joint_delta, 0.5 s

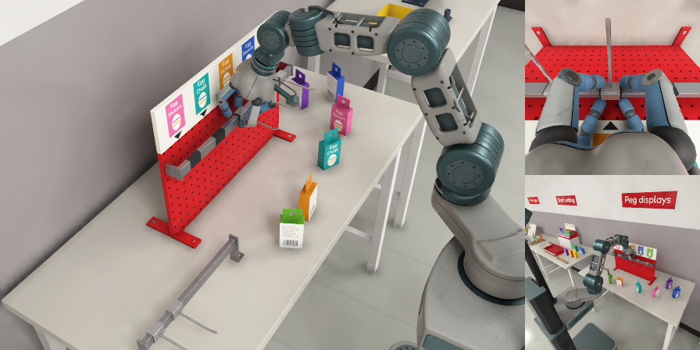R joints 41 -45 25 82 3 50 -43, 713 -92 240, 39 -1 -92, 67 69 27, 41, tips 0 -30 156, 29 0 156, 0 30 156, -30 0 157. Torso joints 579. Base. Camera 95 866 1073, 37 -64 -67, -87 -50 0

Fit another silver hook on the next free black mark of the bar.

R483490451504521546506507t500496501i504500501m500503501r497500500 B500500500
